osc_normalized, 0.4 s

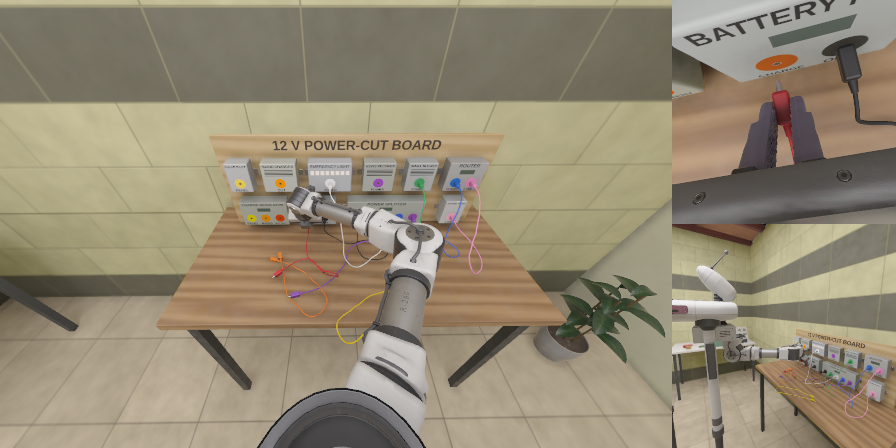R 915 148 875, 53 4 -84, 6 -100 0, 13. Base. Camera 255 5 1441, 76 4 -65, 6 -100 0

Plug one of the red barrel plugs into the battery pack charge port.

[0.085, -0.011, 0.000, 0.005, 0.014, 0.007, 0.99, 0.000, 0.000, 0.000]
